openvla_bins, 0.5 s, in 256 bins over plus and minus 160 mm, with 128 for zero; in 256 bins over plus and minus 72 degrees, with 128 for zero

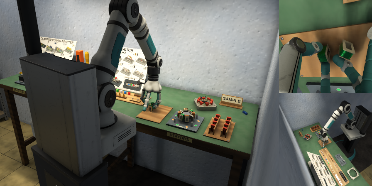R 66 72 1347, -6 96 26, 100 7 -3, 28, tips 0 -22 147, 110 -35 132, 13 18 146, -13 18 146, -110 -35 132. Base. Camera 644, 0 -92 -40

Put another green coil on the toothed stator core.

128 128 128 128 128 128 7 128 134 128 128 128 128 125 123 128 131 124 127 128 128 128 128 128 128
